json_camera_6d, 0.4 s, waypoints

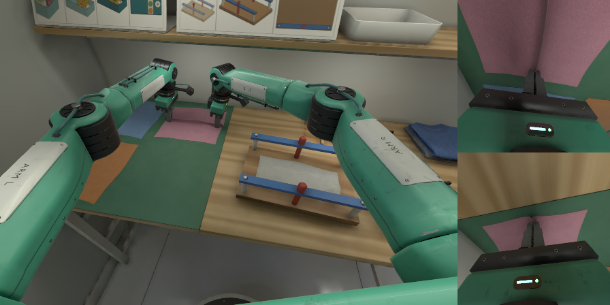R -47 -117 803, -14 66 74, -19 71 -67, 2. L -253 -146 831, -13 66 74, -19 71 -67, 2. Base. Head -6 46. Camera 512, 0 -69 -72
{"right": {"position": [-0.047, -0.117, 0.803], "rotation": [0.971, 0.237, -0.025, -0.191, 0.713, -0.674], "gripper": 0.002}, "left": {"position": [-0.253, -0.146, 0.831], "rotation": [0.973, 0.228, -0.031, -0.189, 0.714, -0.674], "gripper": 0.002}, "base": [0.000, 0.000, 0.000], "head": [-0.100, 0.800]}

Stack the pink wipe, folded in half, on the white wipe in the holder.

{"right": {"position": [-0.051, -0.145, 0.673], "rotation": [0.982, 0.183, -0.033, -0.184, 0.928, -0.323], "gripper": 0.000}, "left": {"position": [-0.257, -0.173, 0.702], "rotation": [0.983, 0.181, -0.030, -0.181, 0.927, -0.330], "gripper": 0.000}, "base": [0.000, 0.000, 0.000], "head": [-0.098, 0.799]}
